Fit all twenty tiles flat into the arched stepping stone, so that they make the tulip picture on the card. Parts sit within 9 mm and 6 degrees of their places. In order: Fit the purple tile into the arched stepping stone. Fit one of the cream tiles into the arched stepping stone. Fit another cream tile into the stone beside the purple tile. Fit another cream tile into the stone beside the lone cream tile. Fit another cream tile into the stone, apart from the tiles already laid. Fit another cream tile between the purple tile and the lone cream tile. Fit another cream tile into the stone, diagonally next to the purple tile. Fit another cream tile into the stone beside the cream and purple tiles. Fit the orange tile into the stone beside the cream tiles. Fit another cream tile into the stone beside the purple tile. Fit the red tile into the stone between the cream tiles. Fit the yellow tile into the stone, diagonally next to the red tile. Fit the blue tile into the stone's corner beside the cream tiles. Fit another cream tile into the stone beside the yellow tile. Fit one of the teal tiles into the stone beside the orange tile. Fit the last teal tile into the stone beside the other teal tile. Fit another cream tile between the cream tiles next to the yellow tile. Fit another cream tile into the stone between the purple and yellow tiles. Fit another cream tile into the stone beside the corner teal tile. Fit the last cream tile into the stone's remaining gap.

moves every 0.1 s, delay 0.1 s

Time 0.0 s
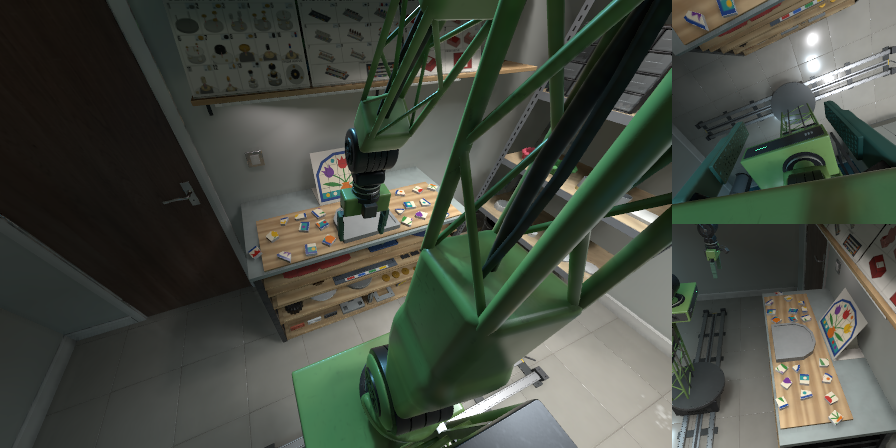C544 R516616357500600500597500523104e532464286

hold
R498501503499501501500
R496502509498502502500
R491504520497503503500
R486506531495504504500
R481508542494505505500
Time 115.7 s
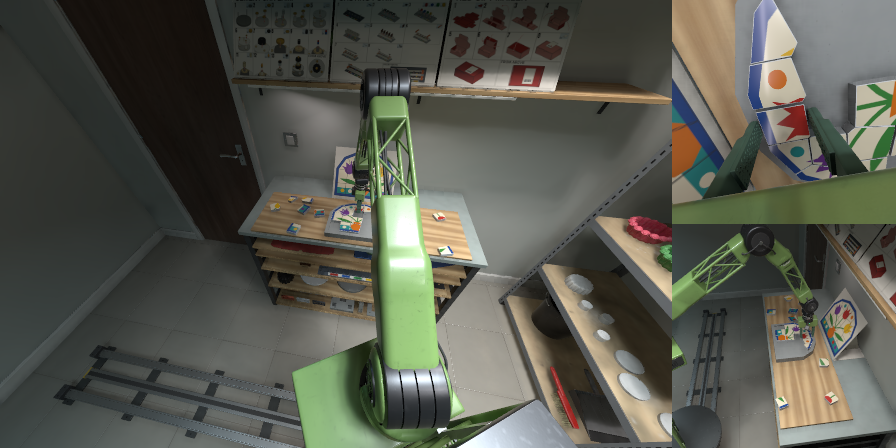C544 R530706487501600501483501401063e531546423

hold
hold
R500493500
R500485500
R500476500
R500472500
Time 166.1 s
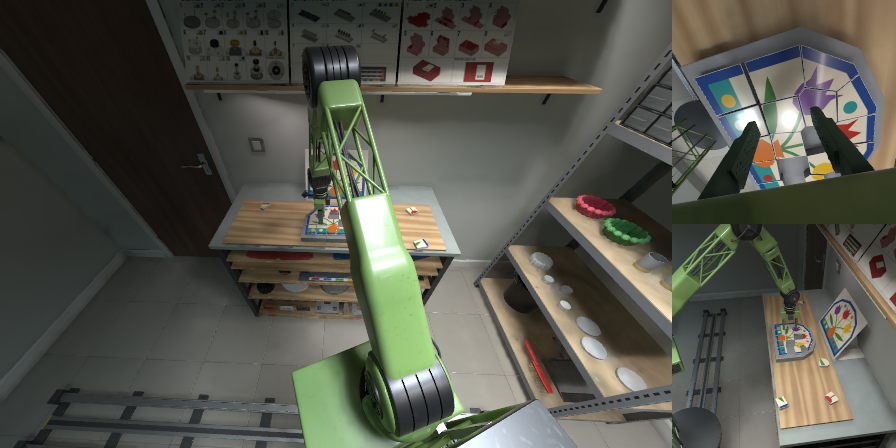C544 R477698462501600500505500600067e493534408

R442500526
R442501525
R442500525
R442500526
R442500527
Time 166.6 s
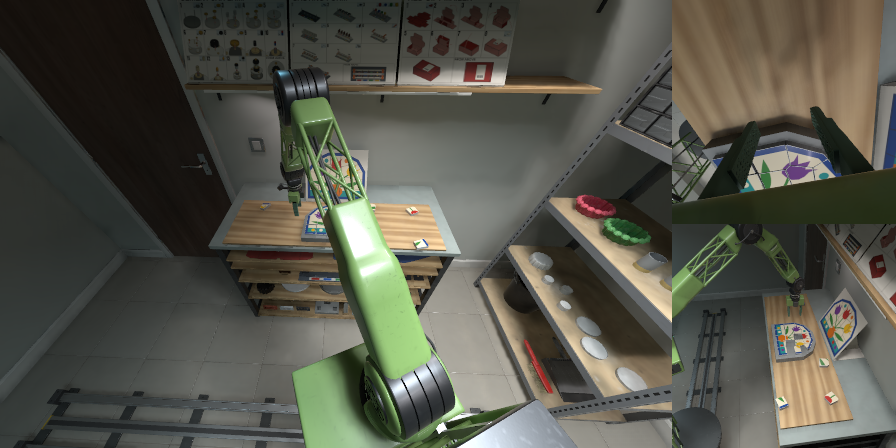C544 R445699475500600499504501600067e474545410

R443501526501499500500
R442501526
R442501526
R445504525
R449508523
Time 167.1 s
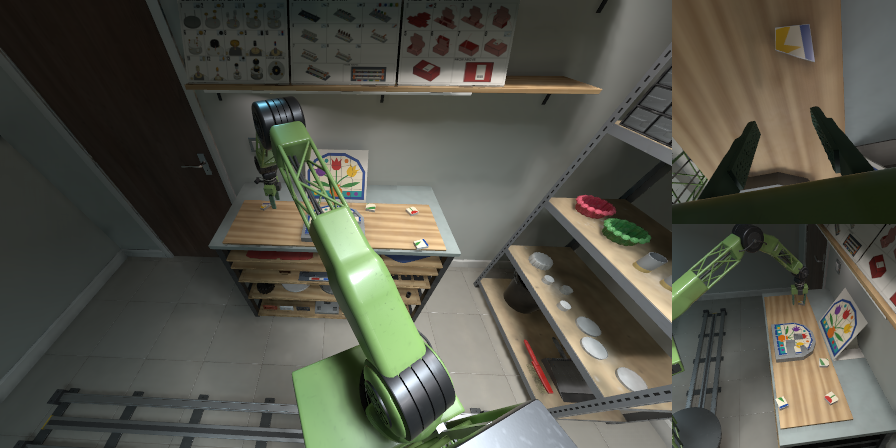C544 R413699490501600500504500600067e457563412

R463515517
R478521510
R491517505
R497510502
R500504500
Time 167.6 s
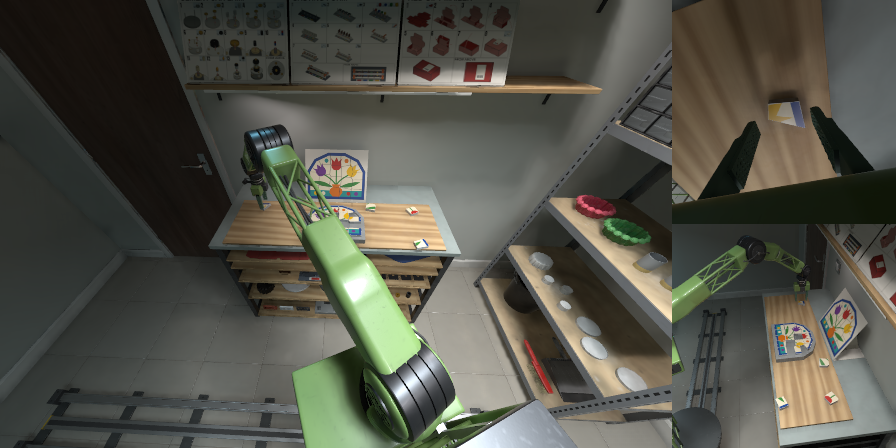C544 R396706497501600500504500600067e447581414

hold
hold
hold
hold
R500503500
R500506500500500500490
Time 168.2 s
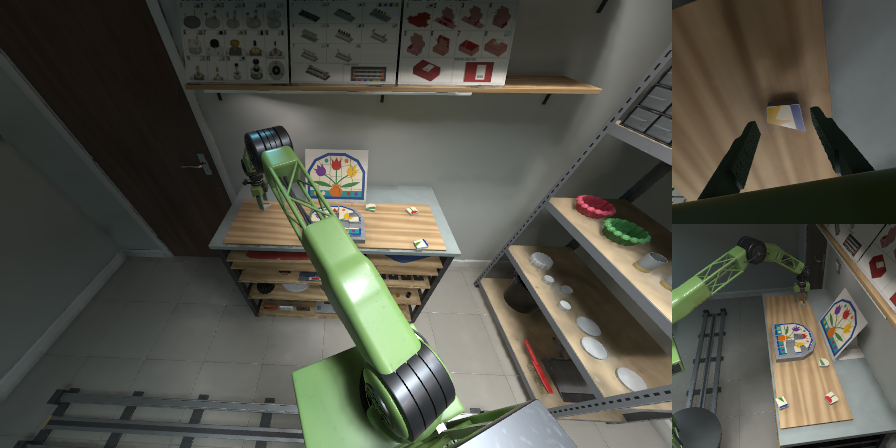C544 R395707497500600500504500600067e447582414

R500508500
R500507500
R500505500
R500504500
hold
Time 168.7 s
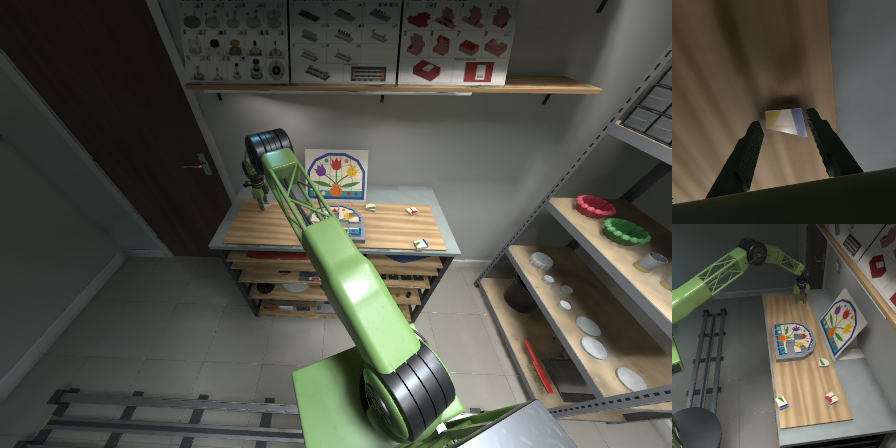C544 R395711497500600500504500600057e447584415

R500501500
R500500500500501500480
hold
hold
hold
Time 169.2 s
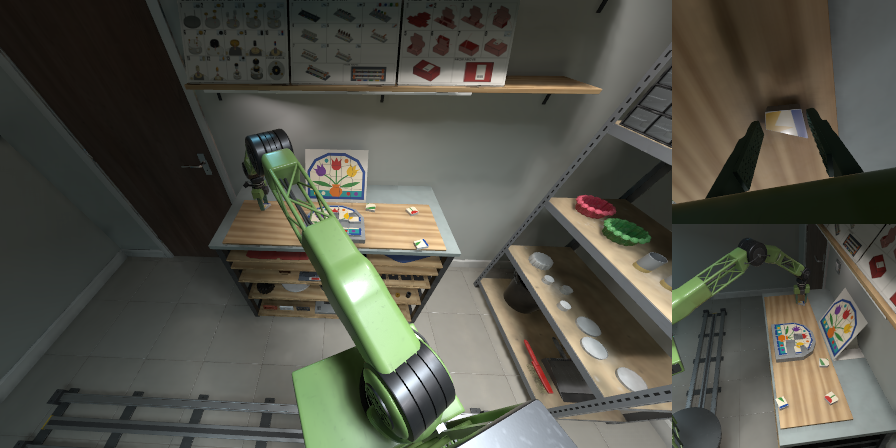C544 R395711497500600500505500600057e447584415

hold
hold
hold
hold
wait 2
R500494500
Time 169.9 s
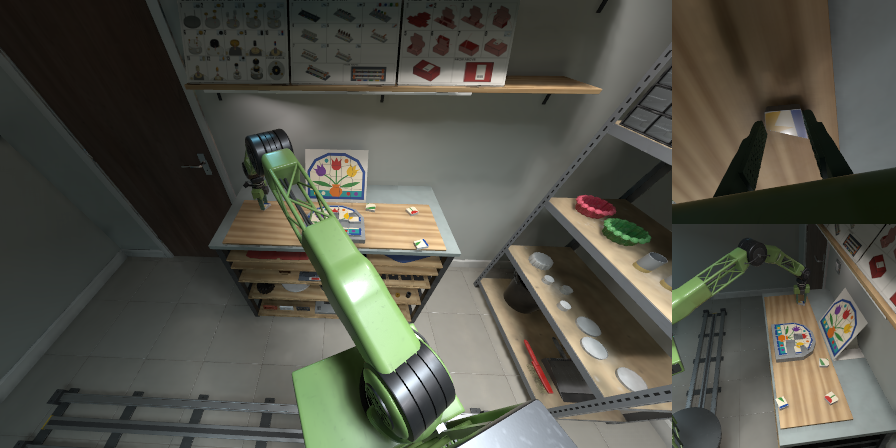C544 R395711497500600500504500600047e447584415

R501485500
R506472499500502500500
R515464497500505500500
R533470493499508500500
R549481490499511500500
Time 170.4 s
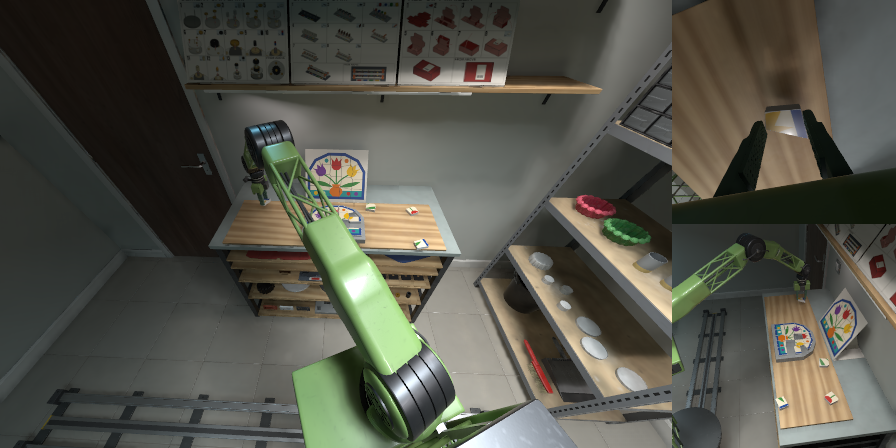C544 R399701497500600501508499600047e450575413

R557492489500513500500
R559496488500513500500
R559499487499513500500
R560500488499513499500
R560500488500513499500
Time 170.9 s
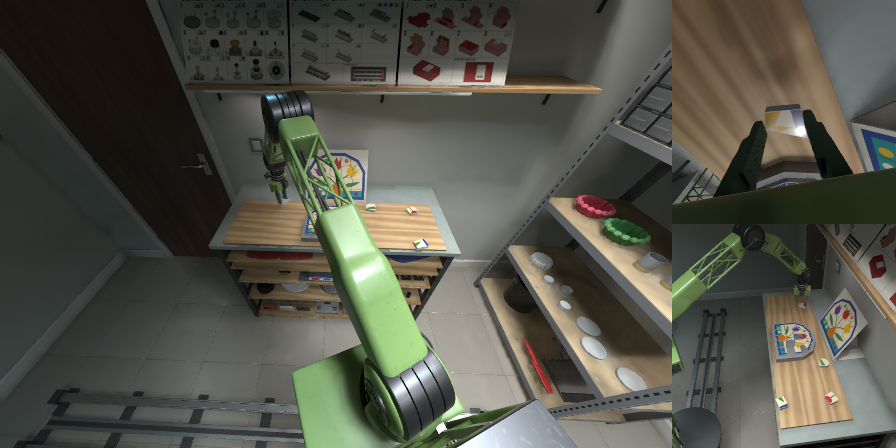C544 R428695491499600500531500595047e467555413

R560500487500513500500
R560500487499513500500
R560499488499513499500
R560500488500513499500
R560499488500513500500
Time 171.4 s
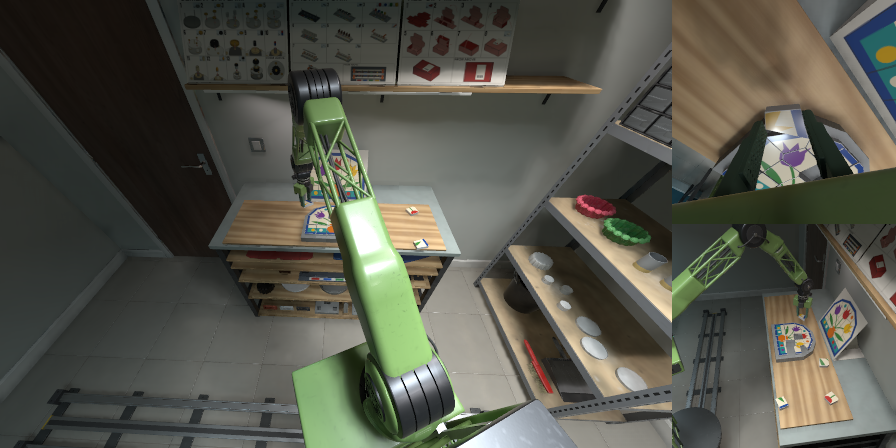C544 R461696484500600500554500584047e486544413

R560499488499513500500
R559500488499513500500
R559500488500513499500
R559500487500513499500
R558501488500513500500
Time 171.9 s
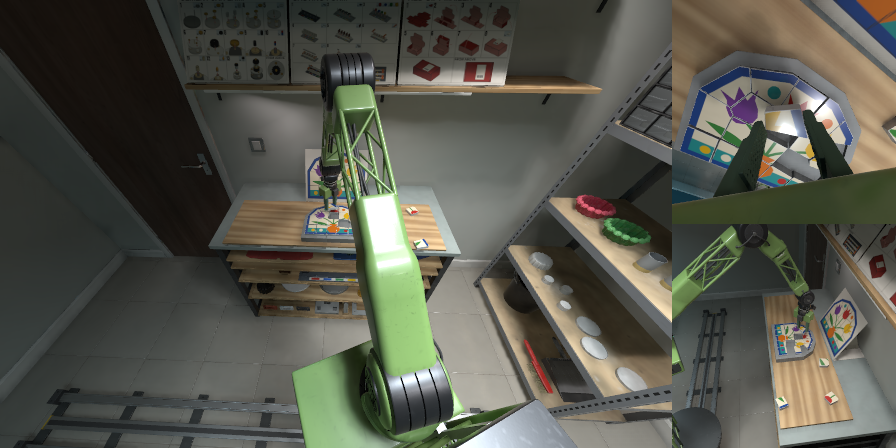C544 R498695477500600500575500567047e511535414

R555501489500512500500
R543505491500510500500
R530509494500508499500
R516510497499505499500
R506507499500503500500
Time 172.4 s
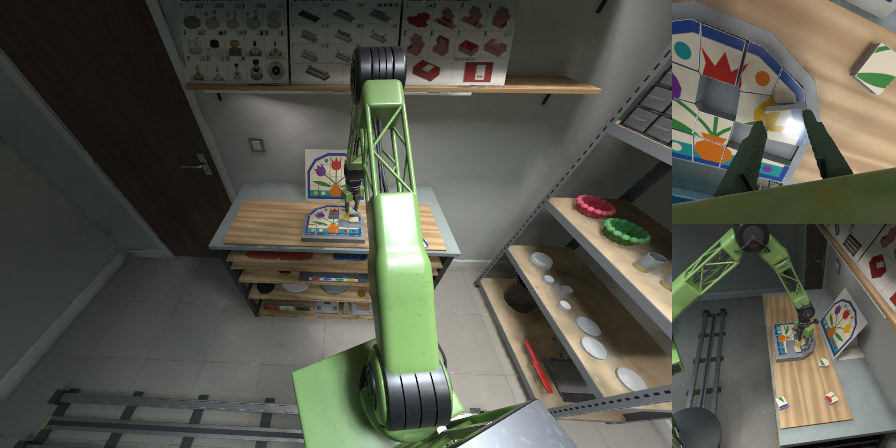C544 R520698472500600500585500552047e524534414

R501503500
hold
hold
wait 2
R500501500
R500502500
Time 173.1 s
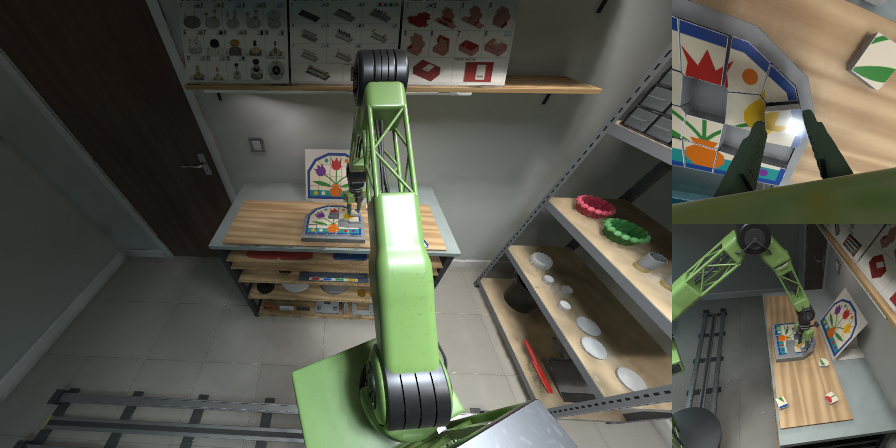C544 R522700472500600500587500550047e525535415

R500503500
R500504500
R500505500
R500505500
R500505500
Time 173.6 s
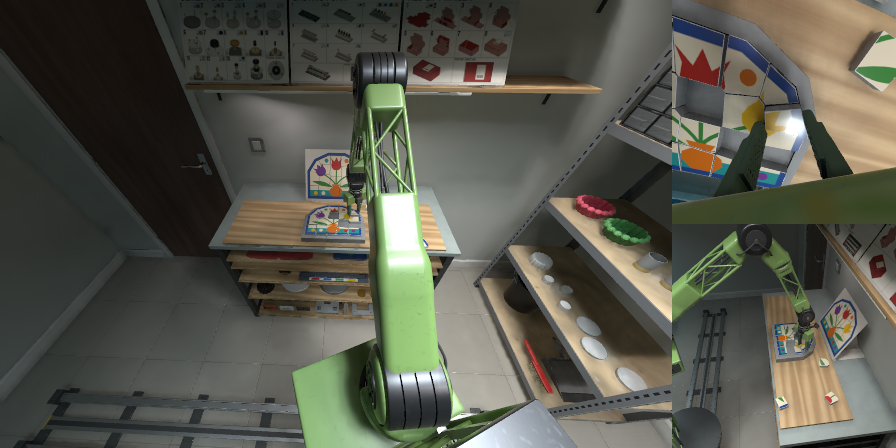C544 R522702472500600500587500550047e525537416

R500506500
R500505500
hold
R500500500
hold
hold
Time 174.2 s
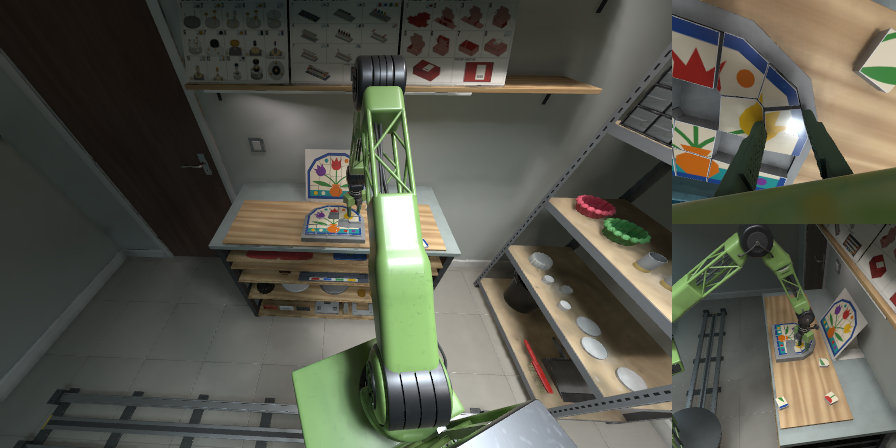C544 R522704472500600500587500550047e525538418

R500500500500500500510
R500500500500500500505
hold
hold
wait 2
R500494500
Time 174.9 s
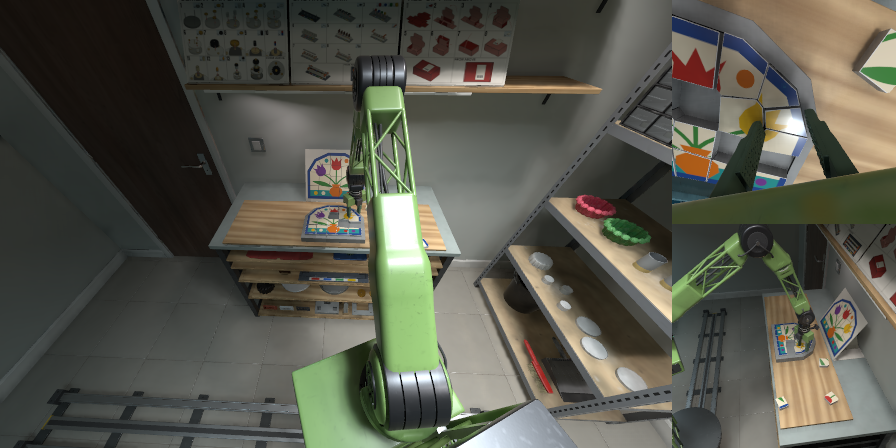C544 R522704472500600500587500550052e525538418

R500486500
R500479500
R500477500
R500481500
R500489500
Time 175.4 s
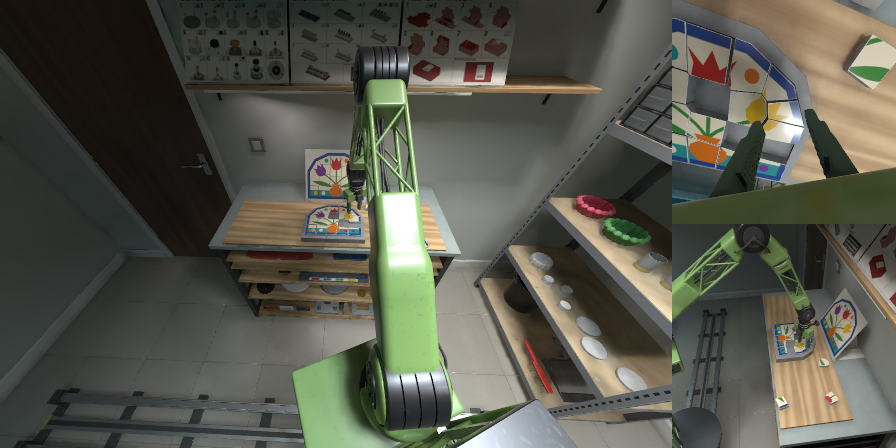C544 R522695472500600501587500550052e525531413

hold
hold
hold
B499498496
B497491483
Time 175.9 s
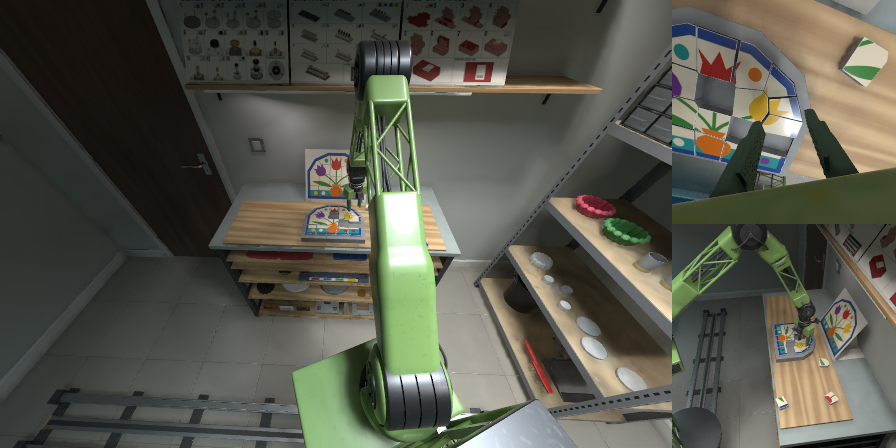C544 R522693472500600500587500550052e526531412

B493482466
R502500500 B489474450
B489468440
B490465437
B491467439
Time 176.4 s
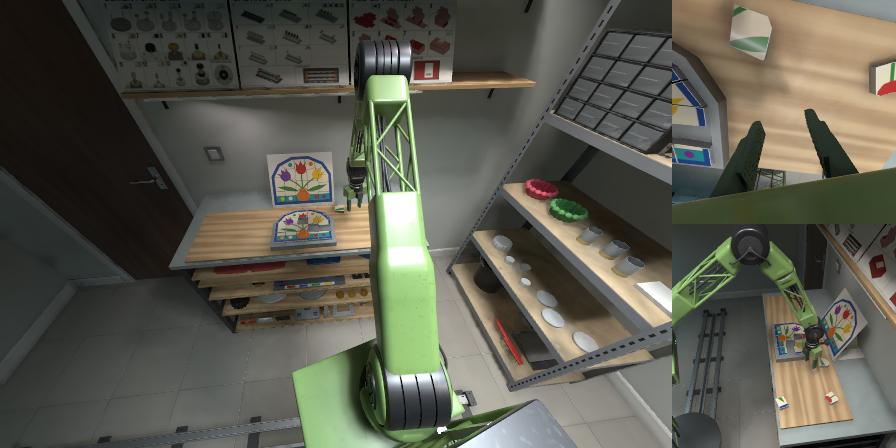C544 R522693472500600500587500550052e520531411

B494472448
B497479462
B499489479
hold
hold
